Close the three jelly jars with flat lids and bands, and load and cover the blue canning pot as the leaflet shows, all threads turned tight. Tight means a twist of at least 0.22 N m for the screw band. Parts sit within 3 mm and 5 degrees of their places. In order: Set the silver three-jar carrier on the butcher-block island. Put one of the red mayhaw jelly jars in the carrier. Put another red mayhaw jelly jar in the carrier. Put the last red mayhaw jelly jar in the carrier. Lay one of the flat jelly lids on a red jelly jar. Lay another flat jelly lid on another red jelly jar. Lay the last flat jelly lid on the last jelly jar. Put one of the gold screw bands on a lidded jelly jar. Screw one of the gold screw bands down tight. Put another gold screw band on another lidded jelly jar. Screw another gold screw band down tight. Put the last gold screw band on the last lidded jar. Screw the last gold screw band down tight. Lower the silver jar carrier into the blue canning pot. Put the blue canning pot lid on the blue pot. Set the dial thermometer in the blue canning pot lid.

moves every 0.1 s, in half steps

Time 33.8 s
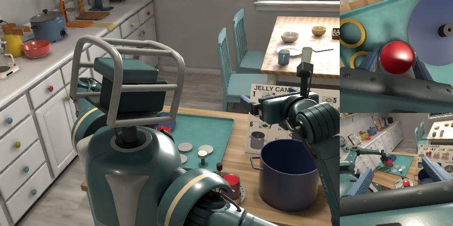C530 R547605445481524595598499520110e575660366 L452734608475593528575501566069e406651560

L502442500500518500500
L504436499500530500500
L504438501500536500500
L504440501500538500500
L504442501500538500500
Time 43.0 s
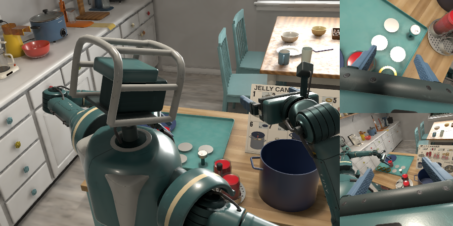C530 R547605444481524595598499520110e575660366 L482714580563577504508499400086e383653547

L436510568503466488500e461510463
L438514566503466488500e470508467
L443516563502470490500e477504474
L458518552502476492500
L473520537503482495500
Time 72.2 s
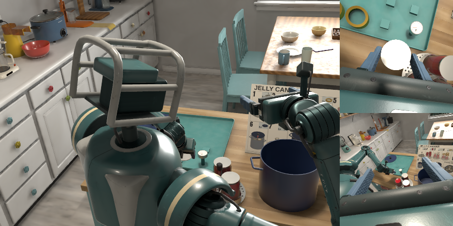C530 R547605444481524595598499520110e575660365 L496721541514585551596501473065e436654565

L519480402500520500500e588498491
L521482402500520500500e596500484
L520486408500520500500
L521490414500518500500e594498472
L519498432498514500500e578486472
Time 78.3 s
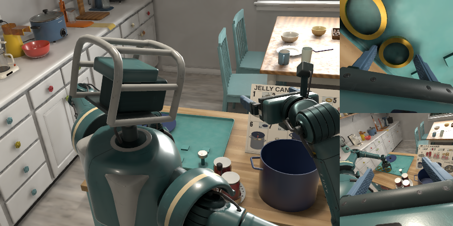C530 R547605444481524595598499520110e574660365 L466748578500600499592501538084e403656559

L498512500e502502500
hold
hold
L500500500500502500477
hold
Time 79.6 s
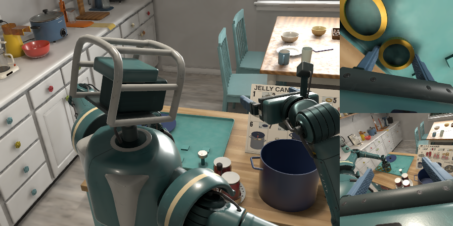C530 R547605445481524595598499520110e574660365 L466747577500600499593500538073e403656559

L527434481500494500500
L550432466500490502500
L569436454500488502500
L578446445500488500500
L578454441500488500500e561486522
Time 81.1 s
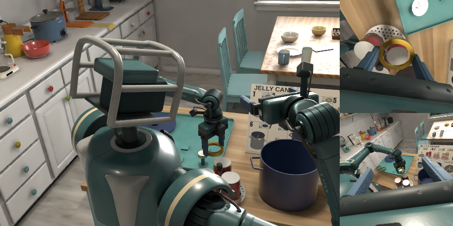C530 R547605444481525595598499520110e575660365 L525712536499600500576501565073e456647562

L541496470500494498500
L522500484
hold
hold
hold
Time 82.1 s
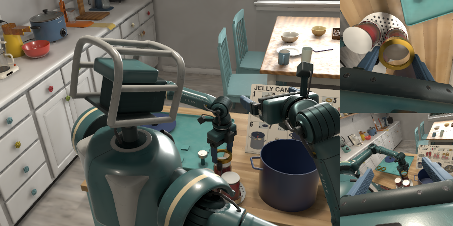C530 R547605444481524595598499520110e575660365 L531719533500600500574500567073e462650560

L500534498
L500528500
L500522500
L500512500
hold
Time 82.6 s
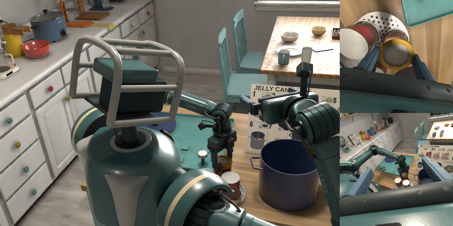C530 R547605444481524595598499520110e575660365 L531724533500600500574500567073e463653559

hold
L498510500500546500500
L498512500500592500500
L500512500500610500500
L500512500500612500500e500498500
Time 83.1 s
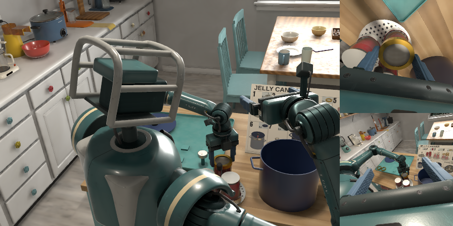C530 R547605444481524595598499520110e575660365 L531724533500600500598500520073e463653559

L500512500500612500500
L500512500500612500500
L498512500500614500500
L498512502500612500500
L498512500500612500500
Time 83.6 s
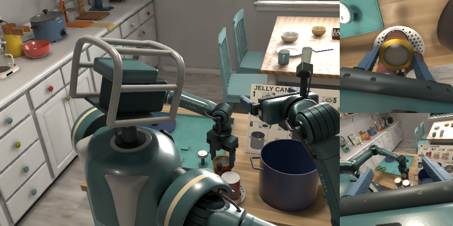C530 R547605444481524595598499520110e574660365 L531725533500600499567500426073e463653559

L498510500500606500500
L498506500500568500500
L498500500500526500510
L500500500500504500508
L500500500500500500500e504490499
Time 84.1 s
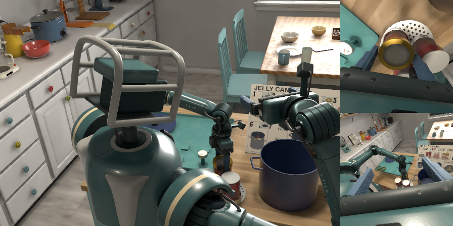C530 R547605444481524595598499520110e575660365 L531725533499600499522499402081e463653559

L500498500e502492498
L500498502500492500500
L500500502500454500500
L500500500500412500500
L500500500500394500500
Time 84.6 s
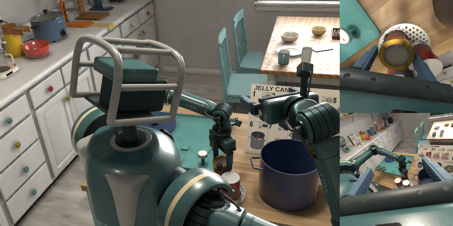C530 R547605444481524595598499520110e574660365 L531725533500600499553500415081e463653559

L500500500500390502500
L500500500500388502500e504496499
L500500498500390500500
L500500500500390500500
L500500502500390500500
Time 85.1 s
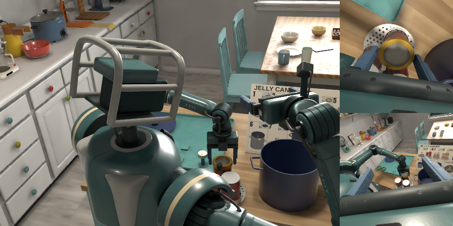C530 R547605444481524595598499520110e574660365 L531725532499600499600501503081e463653559

L500500500500388500500
L500500500500396500500
L500500500500434500500e504492499
hold
hold
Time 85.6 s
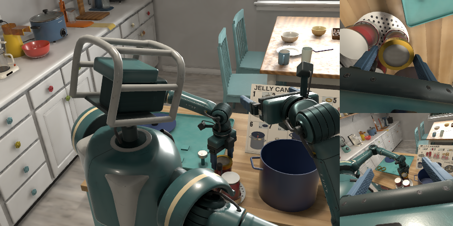C530 R547605444481524595598499520110e574660365 L531725533500600499574501567081e463652559

L498502500500500502480
hold
L500500500
hold
hold
L500506500
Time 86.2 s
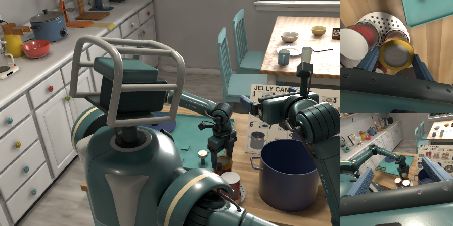C530 R547605444481524595598499520110e574660365 L531725533499600499574501567073e463652559

L500510500500508500500
L500510500500546500500
L500510500500588500500
L500510500500608500500
L500512500500614500500
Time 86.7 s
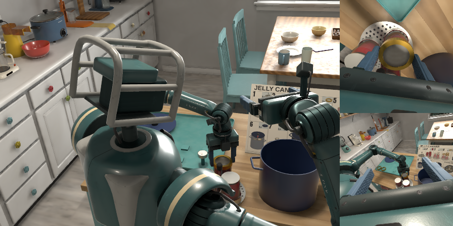C530 R547605444481524595598499520110e574660365 L531725533499600500600501509073e463653559

L500512500500614500500
L498512500498612500500
L498512500498612500500
L498512500500612500500e500498500
L498512500500612500500
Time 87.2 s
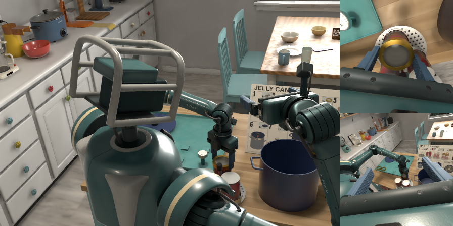C530 R547605444481524595598499520110e574660365 L531725533499600500558500419073e463653559

L498510500498604500500
L498506500498566500500
L498502500500524500510
L498500502500506500508
hold
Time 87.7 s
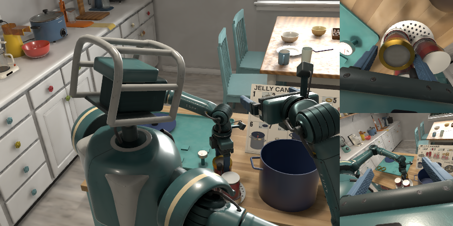C530 R547605444481524595598499520110e574660365 L531725533499600500521500402081e463652559

hold
hold
hold
L500482498
L500468498500492500500
L502474500500454500500
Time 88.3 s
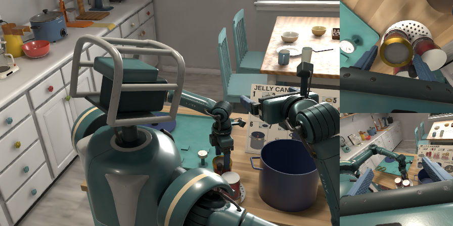C530 R547605444481524595598499520110e574660365 L531722532499600500524500403081e463651559

L502492500498412500467
L500500500500392500500e502496498
L500502500500390502500
L500500498500388500500
L500500500500388500500
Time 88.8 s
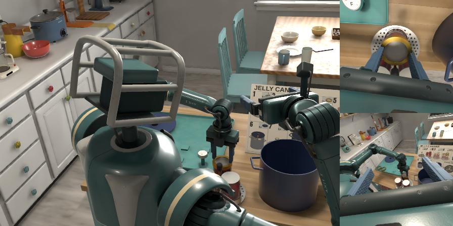C530 R547605444481524595598499520110e574660365 L531721532499600499593500462051e463650559

L500500500500390500500
L500500500500390500500e500494500
L500500500500388500500
L500502500500398500500
L500512500500434502500
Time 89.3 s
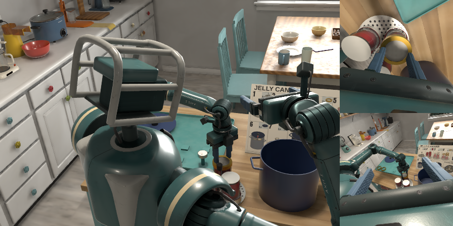C530 R547605444481524595598499520110e574660365 L531721533500600500581500559048e463650559

L500518500
L500514500500496500500
L498510500
hold
hold
L498516500
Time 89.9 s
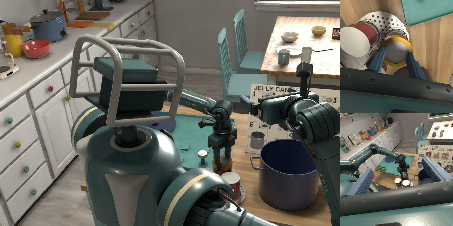C530 R547605444481524595598499520110e574660365 L531722532499600500574501567048e463651559

L498528500
L498536500500522500500
L498540500500560502500
L498544502500588502500
L498544502500596500500
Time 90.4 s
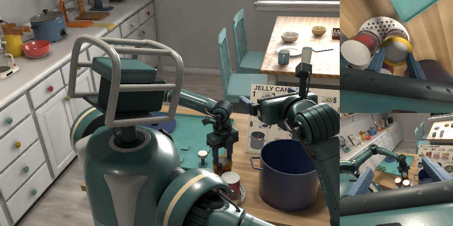C530 R546605444481524595598499520110e574660365 L531722532500600500593501536048e463651559

L498546502500598500500
L498546502500598502500
L498546502500598500500
L498544502498598500500
L498546502498598502500
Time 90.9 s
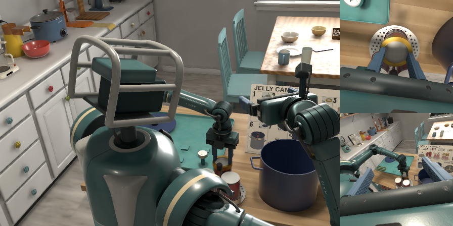C530 R546605444481524595598499520110e574660365 L531722532500600500586500450048e463652559

L500546502500598502500
L499546504500598500500
L497546503498596500500
L497546503500598502500
L497544503500598502500
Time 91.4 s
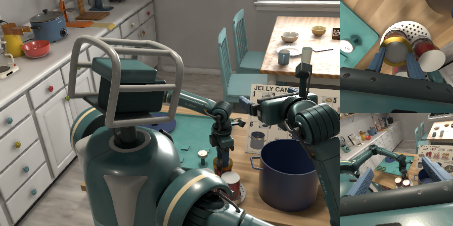C530 R546605444481524595598499520110e574660365 L531723532500600500515500401048e463652559

L497546503500598502500
L498546502500598502500
L500544502500598502500
L500544502500598502500
L500546502500596500500
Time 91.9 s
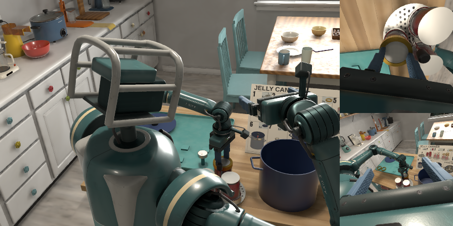C530 R546605444481524595598499520110e574660365 L531723532500600499432499426048e463652559

L500544502500598500500
L500544502500596500500
L502546502500580500500
L503546503500558500500
L505544503500544500500
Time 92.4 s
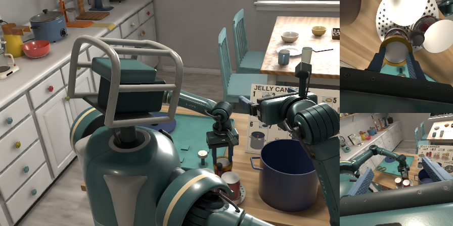C530 R546605444481524595598499520110e574660365 L531723532499600500400499492048e463653559

L507544504498542500500
L506546501498540500500
L506546499500536500500
L506544501500528500500
L506544501498516500500
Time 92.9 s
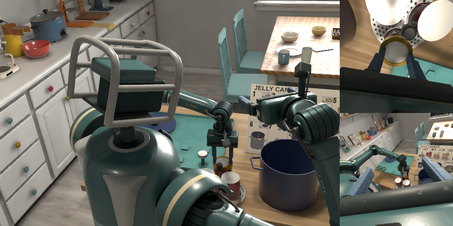C530 R546605444481524595598499520110e574660365 L531723533499600500402499522048e464653559

L505504503500498502500
hold
hold
L498506500500502498500
hold
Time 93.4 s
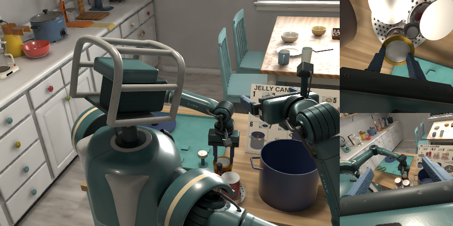C530 R547605444481524595598499520110e575660365 L532723533498600500402498520048e464653559

hold
L498480502500496502500
L491456504500490502500
L477448513500480500500
L456458523500470500500
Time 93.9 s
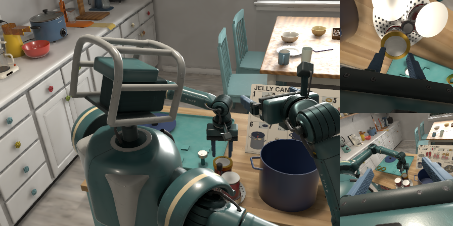C530 R547605444481524595598499520110e574660365 L530716534498600500401498512048e461649560

L444472531500464500500
L437486535500462500536
L435496535500462500500
L435502537500462500500
L435506537500464500500
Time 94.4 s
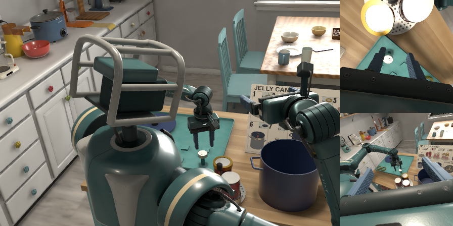C530 R547605444481524595598499520110e574660365 L513712544499600499403499477048e442648565

L435510535500464502500
L435512535500464502500
L435512537500462500500e429500497
L437514535500464500500
L437514535500464500500
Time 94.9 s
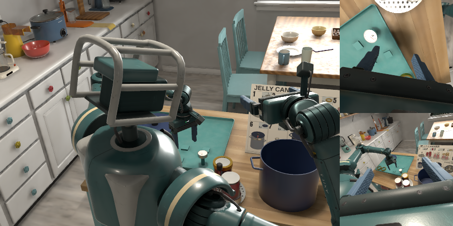C530 R547605444481524595598499520110e574660365 L495714553499600499416499445078e422649565

L437516535500464500500
L435518535500462500500
L437518535500462502500
L437518535500464502500
L437520535500464500500
